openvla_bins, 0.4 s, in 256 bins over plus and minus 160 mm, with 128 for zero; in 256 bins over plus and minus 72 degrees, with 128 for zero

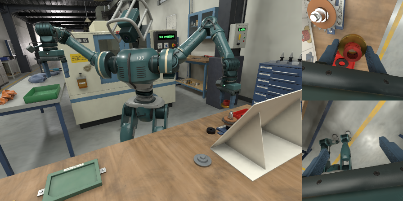R -473 -128 788, 6 93 36, -96 -5 29, 110. L 407 18 841, 7 93 37, -34 -32 89, 57. Base. Camera 456, -6 -93 -36

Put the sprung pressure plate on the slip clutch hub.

128 128 128 128 128 128 255 119 131 81 128 128 128 102 128 128 128
